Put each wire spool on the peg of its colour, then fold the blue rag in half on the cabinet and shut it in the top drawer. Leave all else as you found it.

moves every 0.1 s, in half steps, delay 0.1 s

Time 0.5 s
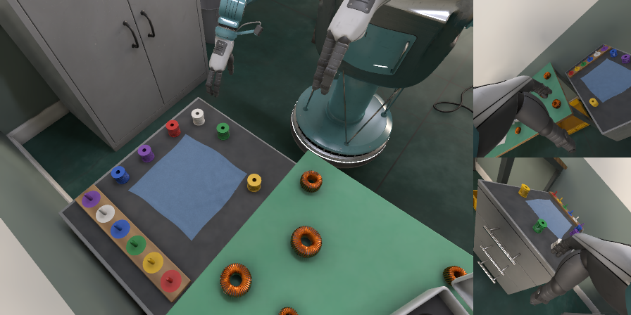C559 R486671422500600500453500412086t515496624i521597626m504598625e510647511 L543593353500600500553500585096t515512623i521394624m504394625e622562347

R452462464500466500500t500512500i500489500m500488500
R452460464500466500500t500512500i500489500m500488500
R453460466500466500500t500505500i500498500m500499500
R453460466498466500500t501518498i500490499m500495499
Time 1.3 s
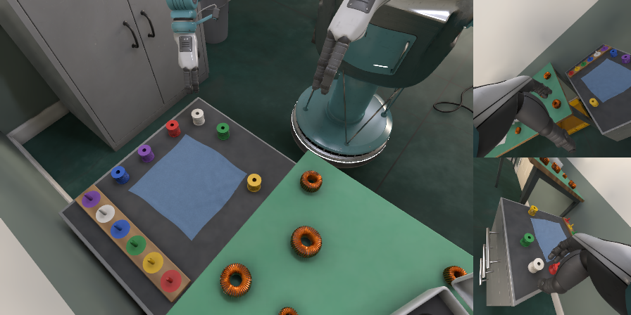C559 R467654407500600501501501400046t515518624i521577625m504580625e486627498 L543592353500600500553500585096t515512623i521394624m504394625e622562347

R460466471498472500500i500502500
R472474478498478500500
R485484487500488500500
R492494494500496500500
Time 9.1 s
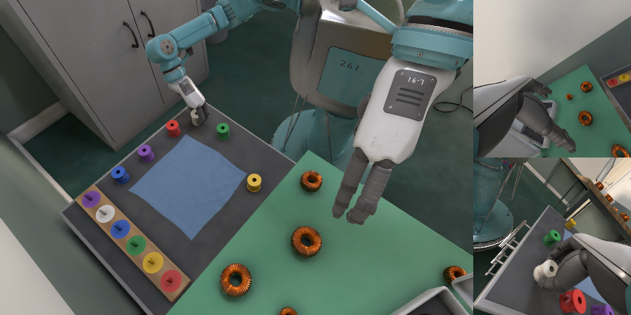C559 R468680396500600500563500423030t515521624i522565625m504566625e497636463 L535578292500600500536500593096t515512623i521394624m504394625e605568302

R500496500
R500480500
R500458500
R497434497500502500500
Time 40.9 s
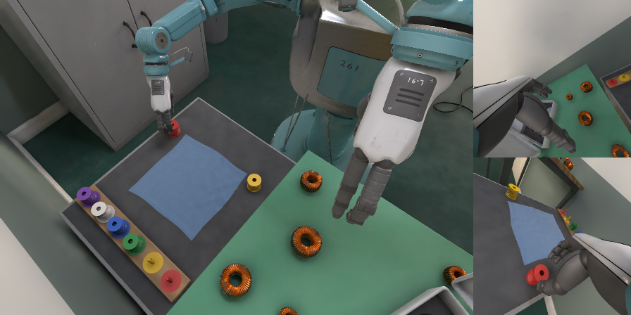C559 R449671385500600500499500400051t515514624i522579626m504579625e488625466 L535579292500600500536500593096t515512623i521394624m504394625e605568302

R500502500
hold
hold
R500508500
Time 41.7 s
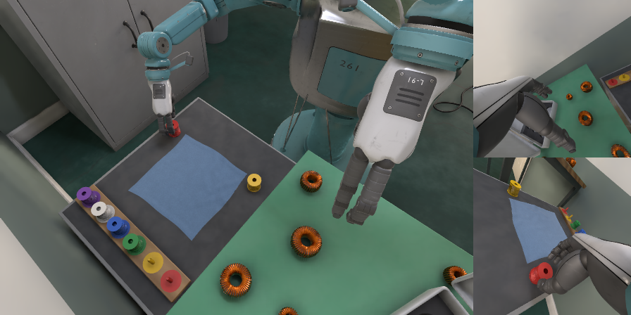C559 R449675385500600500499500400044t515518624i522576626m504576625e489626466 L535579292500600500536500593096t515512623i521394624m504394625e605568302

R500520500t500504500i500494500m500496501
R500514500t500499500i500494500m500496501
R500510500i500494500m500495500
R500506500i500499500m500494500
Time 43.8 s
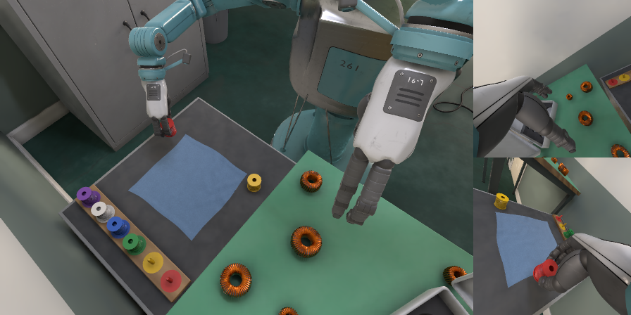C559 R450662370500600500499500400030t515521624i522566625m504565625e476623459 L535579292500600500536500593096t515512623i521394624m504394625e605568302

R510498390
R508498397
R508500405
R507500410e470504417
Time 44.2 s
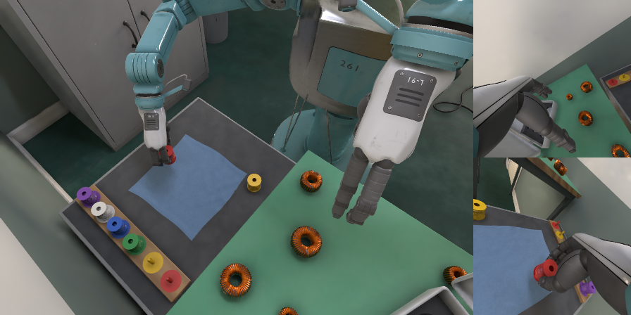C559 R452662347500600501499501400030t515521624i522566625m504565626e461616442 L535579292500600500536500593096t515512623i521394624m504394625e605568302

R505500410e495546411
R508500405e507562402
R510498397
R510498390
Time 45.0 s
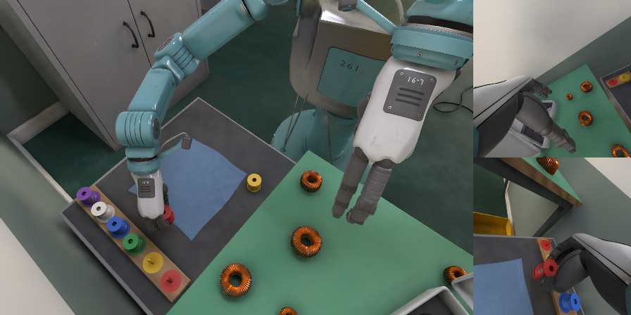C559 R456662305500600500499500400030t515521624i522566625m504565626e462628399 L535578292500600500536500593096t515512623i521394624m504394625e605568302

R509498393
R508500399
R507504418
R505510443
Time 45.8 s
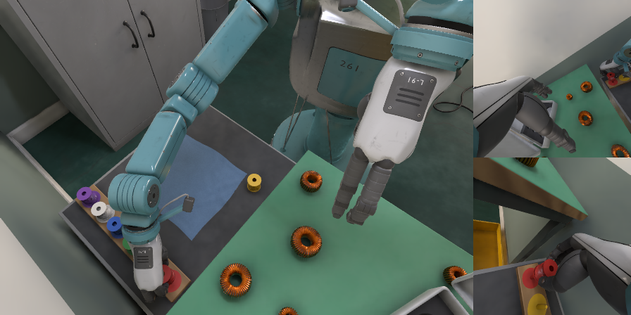C559 R459664275500600500499500400030t515521624i522566625m504565626e474623368 L535579292500600500536500593096t515512623i521394624m504394625e605568302

hold
hold
hold
R500504500
R498508499
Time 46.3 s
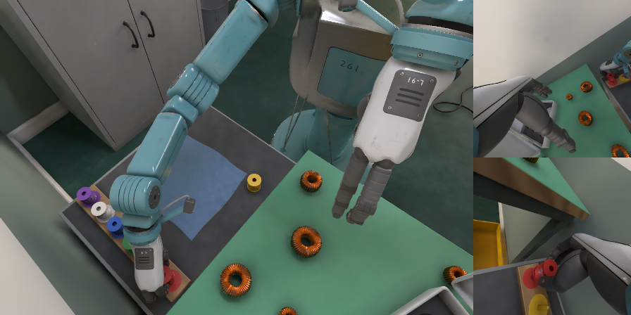C559 R459665275500600500499500400030t515521624i522566625m504565626e474623368 L535579292500600500536500593096t515512623i521394624m504394625e605568302

R500510498
R500510498
R500514500
R500516500
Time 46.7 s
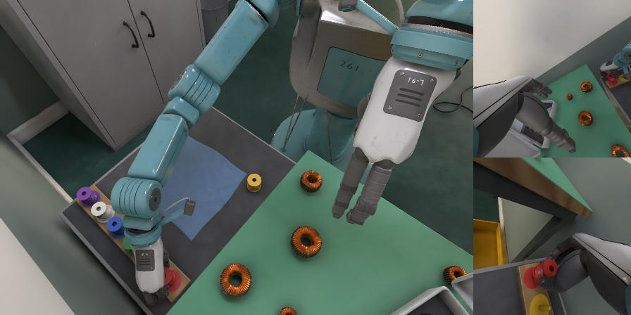C559 R458667274500600500499500400030t515521624i522566625m504565626e475624368 L535579292500600500536500593096t515512623i521394624m504394625e605568302

R500522500
R500528500t500519495
R500530500
R500528500t500515497i499491497m501495498
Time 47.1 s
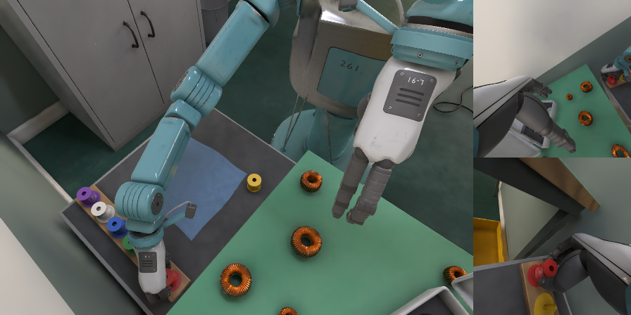C559 R458672274500600500499500400030t515521624i522566625m504565626e476625367 L535579292500600500536500593096t515512623i521394624m504394625e605568302

R500518500t501505499i500497499m500498499
R500508500t501499500i500501500m500501500
Rt501499500i500501500
Rt500498500i500502500m500502500
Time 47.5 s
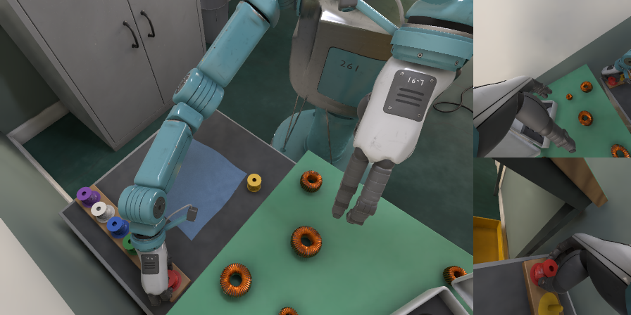C559 R458676274500600500499500400033t515519624i522568625m504566626e477626367 L535579292500600500536500593096t515512623i521394624m504394625e605568302

Rt500498500i500502500m500502500
Rt500495500i500507500m500507500
Rt500493500i500510500m500512500
R500498500t500496500
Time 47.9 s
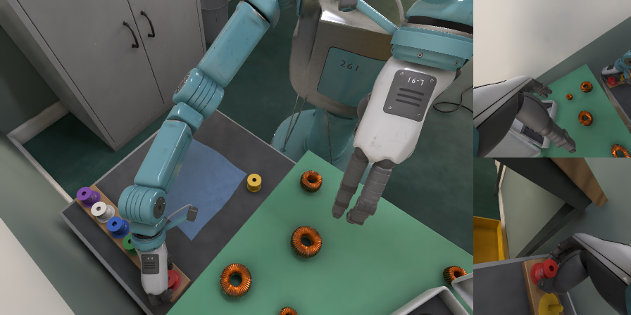C559 R458676274500600500499500400041t515516624i522573625m504571626e477626367 L535579292500600500536500593096t515512623i521394624m504394625e605568302

R500484500t500499500
R500464502t500501500
R514450517500494500500
R532450540500484500500t500501500
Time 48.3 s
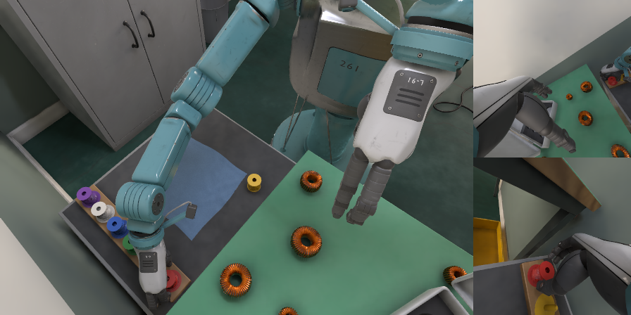C559 R459671275500600500499500400051t515513624i522579625m504579626e476625368 L535579292500600500536500593096t515512623i521394624m504394625e605568302

R550466560502476500500
R561486574502470500500
R567500582500468498500
R568502584500466498500
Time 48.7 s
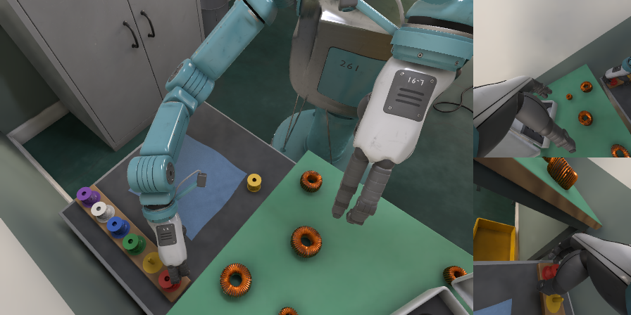C559 R469665288499600500517500401050t515514624i522579625m504579626e471629379 L535579292500600500536500593096t515512623i521394624m504394625e605568302

R568502584501466498500
R569502582502466500500
R569502582502466500500e484500561
R569502582501466498500
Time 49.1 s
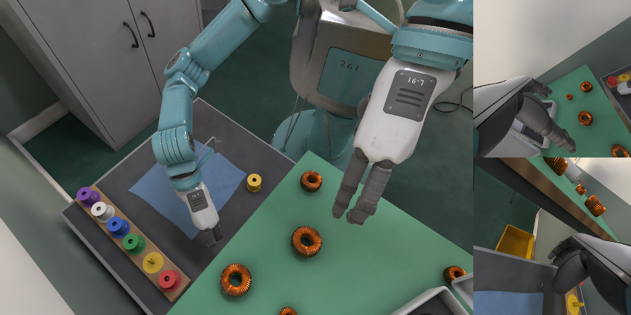C559 R484665305499600499540500408050t515514624i522579625m504579626e467633394 L535579292500600500536500593096t515512623i521394624m504394625e605568302

R567502582501468498500
R567502582501468498500
R569502582502466500500
R569502582502466500500
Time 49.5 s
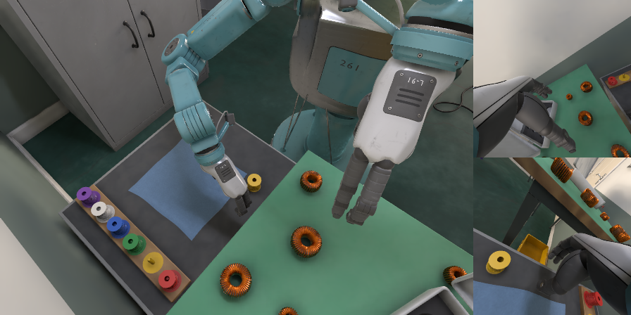C559 R498665323499600499560500420050t515514624i522579625m504579626e464633406 L535579292500600500536500593096t515512623i521394624m504394625e605568302

R559510572501470498500
R547518557501478498500
R529524534500486498500
R514528515500492500500
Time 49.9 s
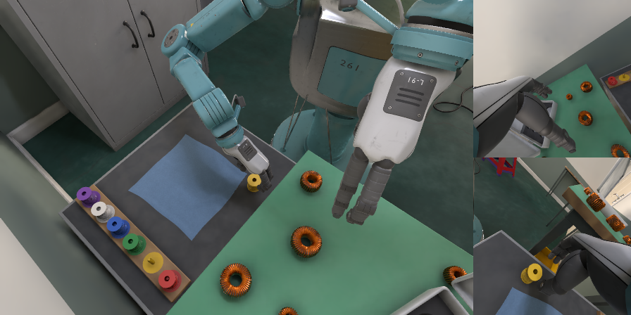C559 R509668336500600500574500433050t515514624i522579625m504579626e463631415 L535579292500600500536500593096t515512623i521394624m504394625e605568302

R503520503
R500510500
R500502500
hold
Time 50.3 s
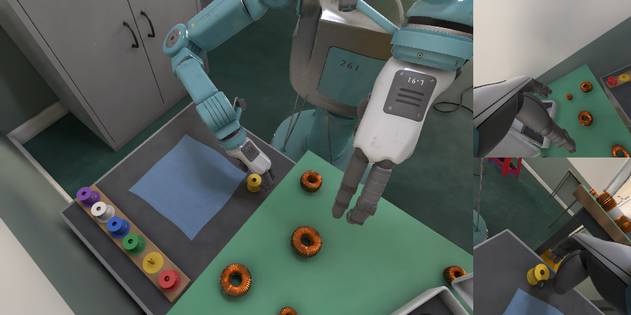C559 R510671337500600500576500435050t515514624i522579625m504579626e464632417 L535579292500600500536500593096t515512623i521394624m504394625e605568302

hold
R500510500
R500518500t500503500i499497500m500497500
R500524500t500505500i499495500m500494500
R500526500t500505500i500495500
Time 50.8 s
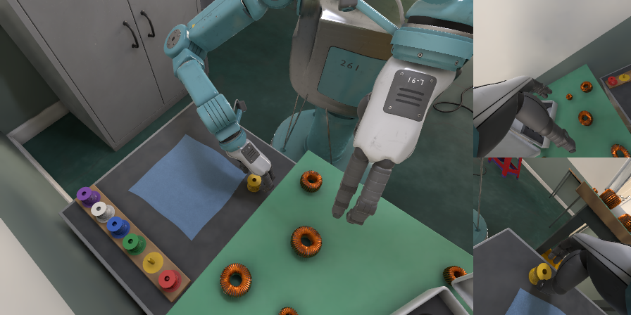C559 R510674338500600500576500435047t515515624i521578625m504578626e464633417 L535579292500600500536500593096t515512623i521394624m504394625e605568302

R500524500t500504500i500495500m500494500
R500520500t500504500i500495500m500494500
R500514500t500504500i500495500m500494500
R500510500t500504500i500495500m500494500
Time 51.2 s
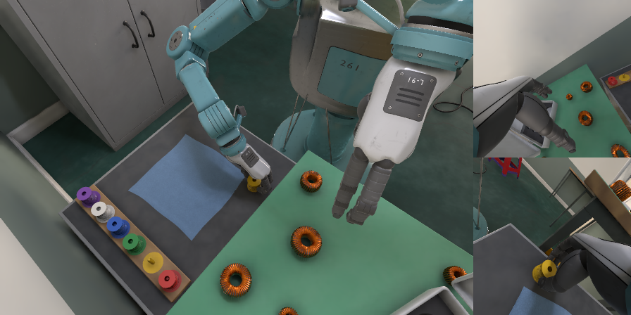C559 R510678338500600500576500435035t515520624i521571625m504570626e466634418 L535579292500600500536500593096t515512623i521394624m504394625e605568302

R500506500t500499500i500495500m500494500
R500504500t500504499i500498499m500498499
R498504500t500512498i500494498m501497498
R498504500t501520495i500491497m501495497
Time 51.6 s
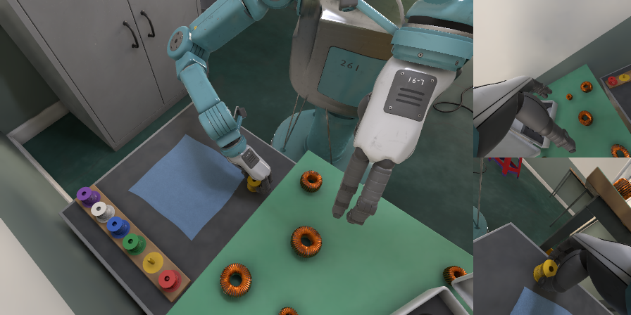C559 R510679337500600500576500435032t515520624i521568625m504567626e466635418 L535579292500600500536500593096t515512623i521394624m504394625e605568302

Rt501521495i499489497m501494497
Ri499488497m500493498
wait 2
R500482500
R500460500
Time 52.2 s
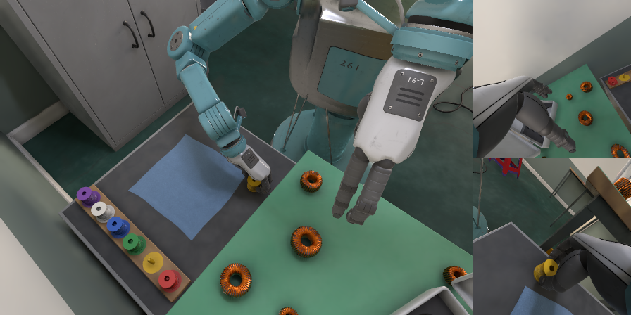C559 R510679338500600500576500435030t515522624i521567625m504567625e466635418 L535579292500600500536500593096t515512623i521394624m504394625e605568302

R497436497500502500500
R490424492500504500500
R467436473500512500500
R446458455500522500500
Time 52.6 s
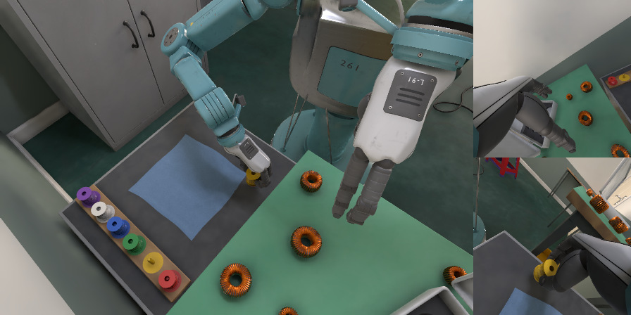C559 R509666336500600500574500433030t515522624i521567625m504567625e463631416 L535578292500600500536500593096t515512623i521394624m504394625e605568302

R428478441500528498500
R420492435500532500500
R418498433500532500500
R420500433500532500500
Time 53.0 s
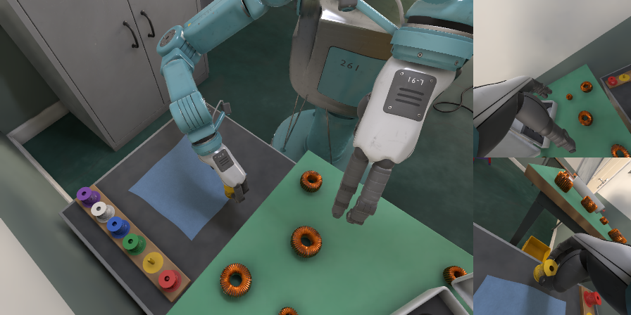C559 R493662324500600500559500419030t515523624i521567625m504567625e461629410 L535579292500600500536500593096t515512623i521394624m504394625e605568302

R420500433500532500500
R420500433499532502500
R418498433499532502500
R418498433499532502500
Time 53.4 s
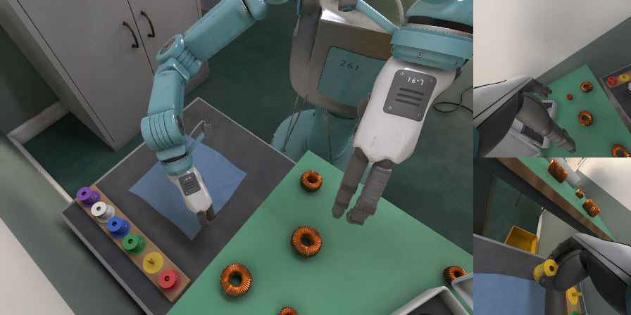C559 R476662310500600500538500408030t515523624i521567625m504567625e462629401 L535579292500600500536500593096t515512623i521394624m504394625e605568302

R418498433500532502500
R420500433500534500500
R420500433498532500500
R425500436499530502500
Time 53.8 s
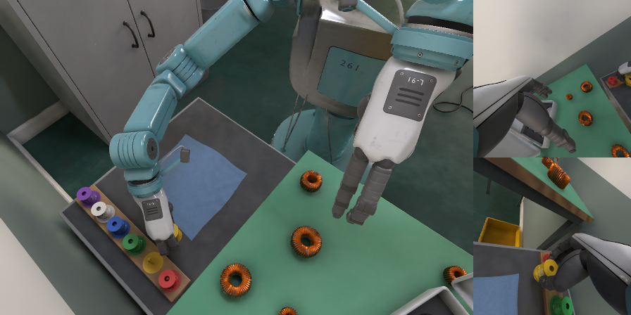C559 R459662296501600501515501401030t515523624i521567625m504567625e464627389 L535579292500600500536500593096t515512623i521394624m504394625e605568302

R438504449499524502500
R456508463499518502500
R474516479499510502500
R489518490499506502500
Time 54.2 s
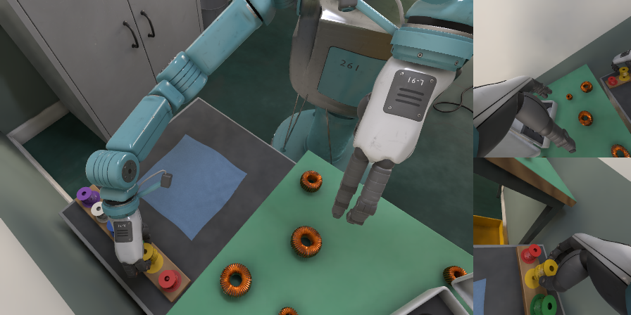C559 R447663286501600500500500400030t515523624i521567625m504567625e467623378 L535579292500600500536500593096t515512623i521394624m504394625e605568302

R497514497500502502500
hold
R500500500
hold
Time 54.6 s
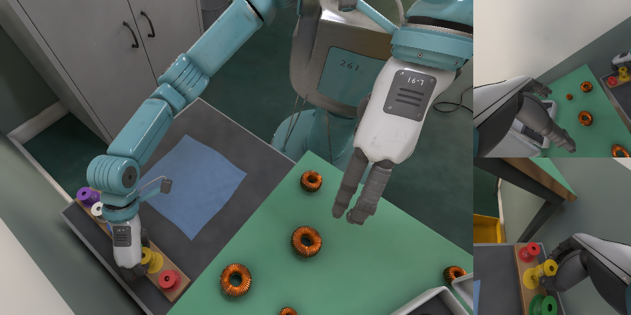C559 R447665285500600500499500400030t515523624i521567625m504567625e468623376 L535579292500600500536500593096t515512623i521394624m504394625e605568302

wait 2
R500504500
R500508498
R500512498
R500512500
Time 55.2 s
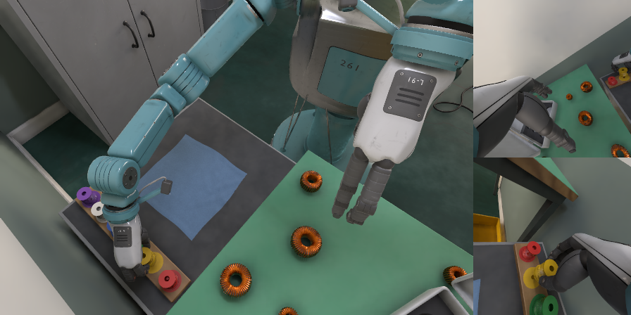C559 R446666285500600500499500400030t515523624i521567625m504567625e468623376 L535579292500600500536500593096t515512623i521394624m504394625e605568302

R500512500
R500514500
R500522500
R500530500
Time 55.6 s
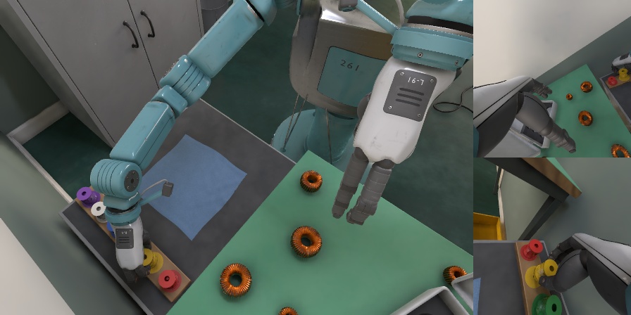C559 R446669285500600500499500400030t515522624i521567625m504567625e469624376 L535579292500600500536500593096t515512623i521394624m504394625e605568302

R500530500
R500526500t501515497i500492498m500494498
R500518500t500505499i500497499m500498499
Rt500499500i500501500m500501500
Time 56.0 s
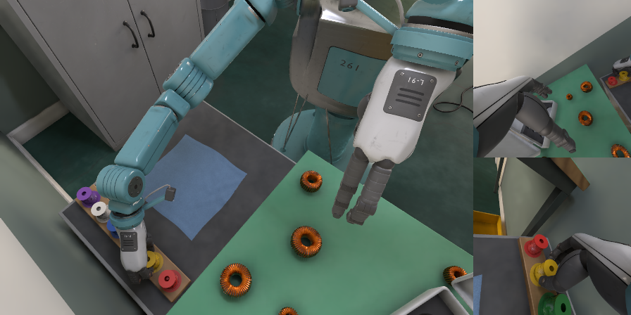C559 R447675285500600500499500400030t515522624i521567625m504567625e470626376 L535579292500600500536500593096t515512623i521394624m504394625e605568302

Rt500499500m500502500
Rt500499500i500502500m500502500
Rt500498500i500502500m500503500
Rt500495500i500507500m500507500
Rt500492500i500509500m500510500
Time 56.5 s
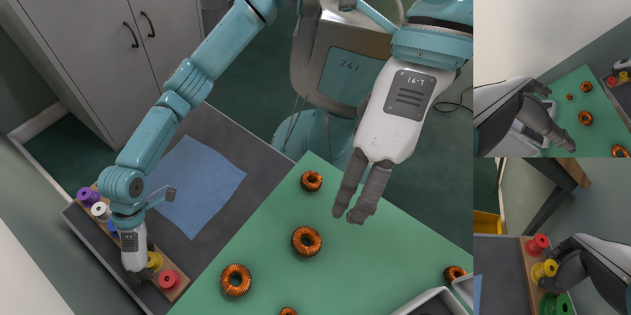C559 R447676285500600500499500400036t515519624i521570625m504571625e471626375 L535579292500600500536500593096t515512623i521394624m504394625e605568302

Rt500495500
R500488500t500498500
R500472500m501501500
R500456500
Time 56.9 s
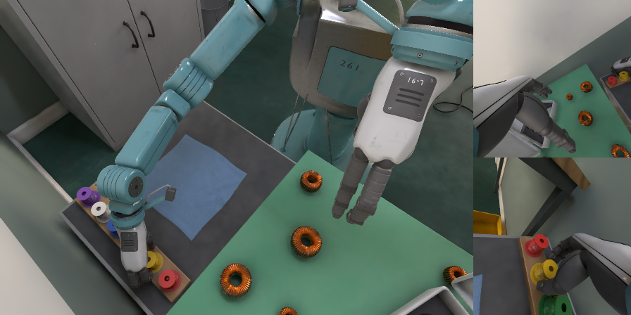C559 R447674285500600500499500400051t515514624i521579625m503580625e470626376 L535579292500600500536500593096t515512623i521394624m504394625e605568302

R500448500
R500454500
R500466500
R500482500
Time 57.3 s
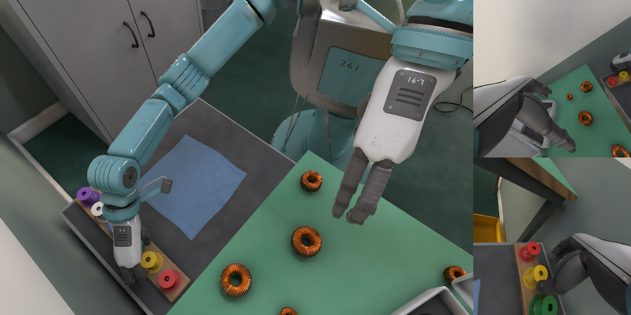C559 R447665285500600500499500400051t515514624i521579625m504580625e468623376 L535579292500600500536500593096t515512623i521394624m504394625e605568302

hold
hold
hold
B498498498
B494492492
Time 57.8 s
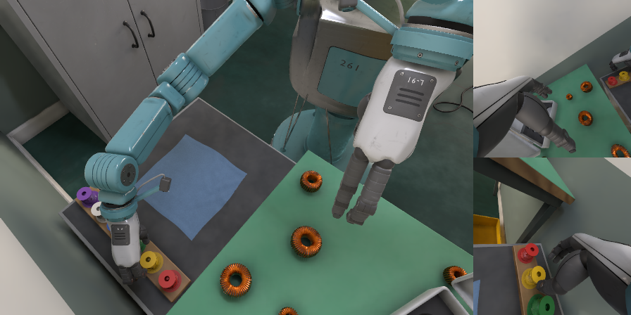C559 R446663285500600500498500400051t515514624i521579625m504580625e468623376 L535579292500600500536500593096t515512623i521394624m504394625e605568302

B487482483
B479472473
B472463464
B467456457
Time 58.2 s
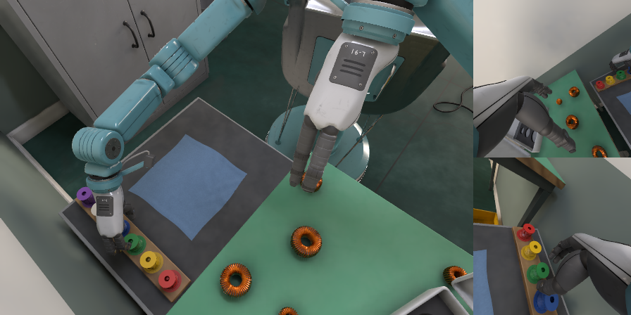C559 R432663304500600500492500400051t515514624i521579625m504580625e461623390 L521579305500600501542500591096t515512623i521394624m504394625e595568309

B464452453
B462450451
B462451451
B465454454
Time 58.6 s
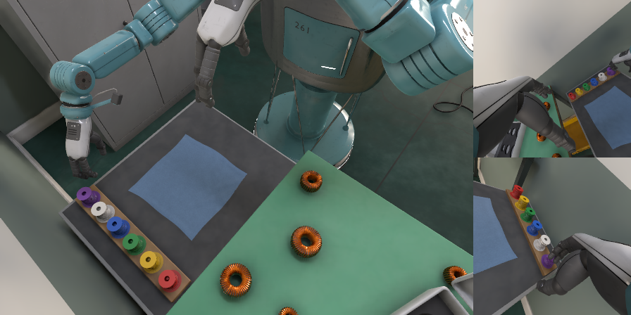C559 R404663351500600500478500402051t515514624i521579625m504580625e445623430 L492579340500600500554500584096t515512623i521394624m504394625e566568332

B469459459
B474465466
B481474474
B489484484
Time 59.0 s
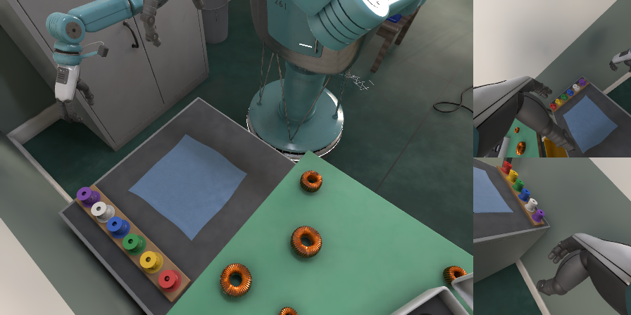C559 R385663393500600500467500406051t515514624i521579625m504580625e435623469 L472578371500600500564500577096t515512623i521394624m504394625e543568356

hold
hold
hold
hold
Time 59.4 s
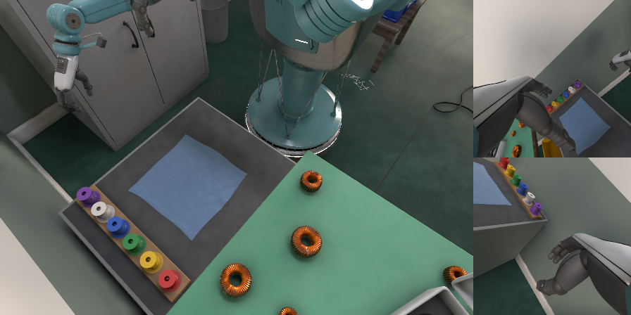C559 R383663398500600500465500406051t515514624i521579625m504580625e434623477 L469579375500600500565500576096t515512623i521394624m504394625e538568361

hold
hold
R503500497t500501500m500499500 L501504498m500501500
R518502488500502500500t500502500i500499500 L502518491t500494501i500506501m500506500e513506487
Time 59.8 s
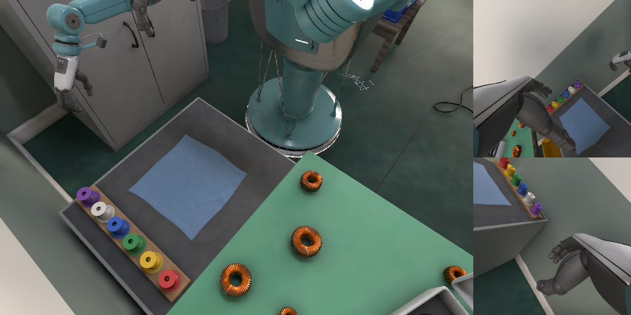C559 R383663398500600500465500406050t515514624i521579625m504580625e434623477 L469579375500600500565500576096t515512623i521394624m504394625e538568361

R537504473500504500500t500509499i499495499m500497499 L505538478t500489501i500511501m500512500e525506475
R559506455500506500500t500502500i500499500m500499500 L510562465t500488501i500512501m500512500e542510461
R576506440500506500500t500508499i500495500m500496499 L511580454t500487500i500512500m500512500e555512454
R586508432500506500500t500498501i500500501m500499501 L512590448t500488500i500511500m500512500e559512455
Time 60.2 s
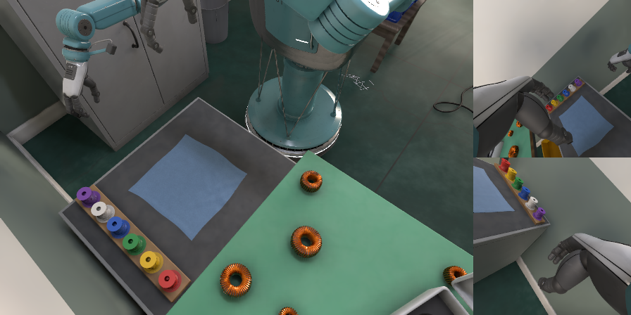C559 R393664391500600500462500407043t515519624i521576625m504577625e436625476 L471588370500600500565500576079t515500624i521407626m504406625e543570356

R588506431500508500500m500499500 L514592447t500488500i500511500m500512500e550526461
R589508433500508500500i500502500 L514592449t500494500i500506500e541542467
R588508431500508500500t500499500 L514594447t500490500i500505500m500502500
R588506431500508500500 L514594447t499500500i500501500m500502500
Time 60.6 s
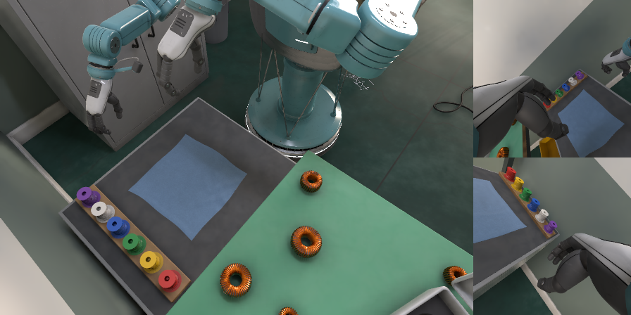C559 R411666377500600500457500410043t515518625i521576625m504576625e441630468 L473608359500600500565500576055t515488624i521418626m504419625e553575348

R588508431500508500500 L514594447t500497500i500504500m500504500
R588508431500508500500 L513594445t501491499i500508499m500505499
R587510434500508500500 L514594447t502476495i500516497m500508498
R578516440500506500500 L514594447t500499500i500501500m500501500
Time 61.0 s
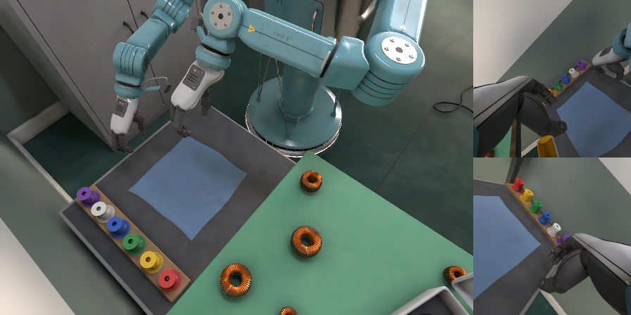C559 R430667363500600500451500413044t515518625i521576625m504576625e450632456 L476628348500600501565499576041t516480624i521425625m504423625e561587344

R566524449500506500500 L514594447t499508501i500495501
R540530470 L514594447m500497501
R518532488 L512594448
R503522497 L512592448
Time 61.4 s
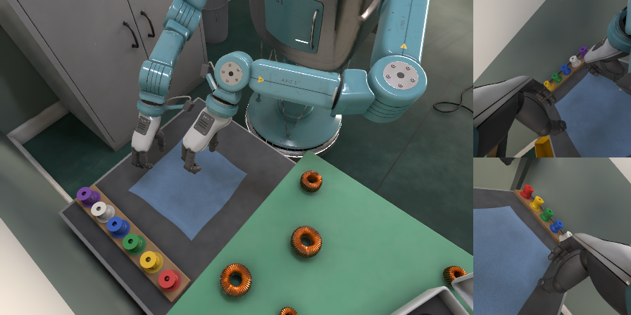C559 R442672354500600501448500414044t515518625i521576625m504576625e459632447 L479648337500600501565499576044t515483624i521424625m504423625e568598342

L512592450i500499500
R500502500 L512586458e512532505
L509576469
L504556483
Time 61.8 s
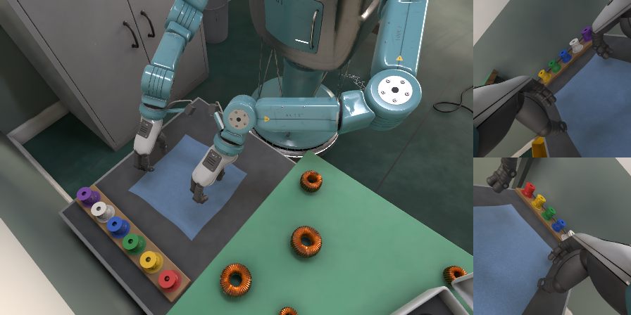C559 R442674353500600500448500414044t515518625i521576625m504576625e460633447 L482667327500600501565499576046t515484624i521423625m504423625e571607343

L502542493
L500520498
hold
L498500500
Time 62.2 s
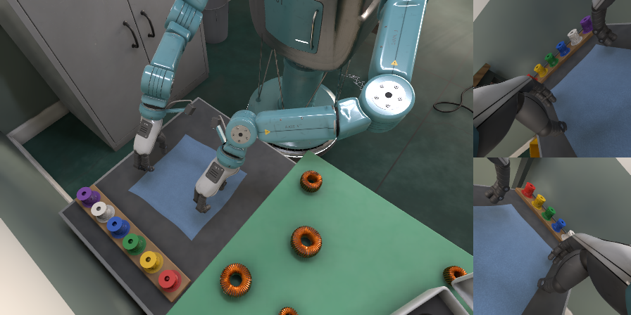C559 R442674353500600500449500414044t515518625i521576625m504576625e460633447 L482674325500600501565500576046t515484624i521423625m504423625e571611345

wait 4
L500500500500502500500
R500500498
hold
hold
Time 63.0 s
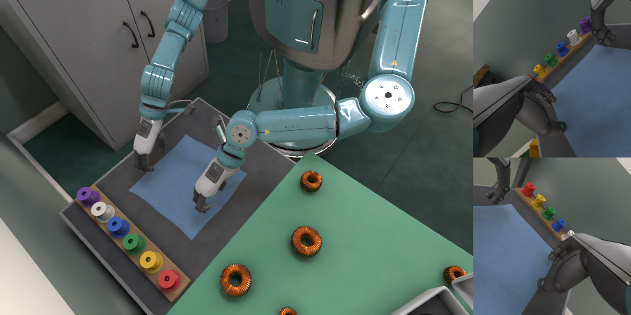C559 R442674353500600500448500414044t515518625i521576625m504576625e460633447 L482674325500600500566500575046t515484624i521423625m504423625e570611345

hold
R502518500498500500500 L502516500498500500500
R504534499 L503534497497500503500
R504542499498500500500 L502542500
